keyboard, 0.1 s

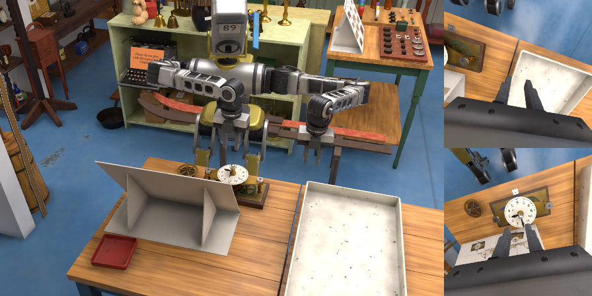R 27 835 1149, 0 100 1, 95 1 -33, 30. L 294 866 1102, 0 100 0, 98 0 -19, 28. Base. Camera 1049, 0 59 80, 100 0 0

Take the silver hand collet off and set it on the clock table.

R> d1 f12 x4 L> f1
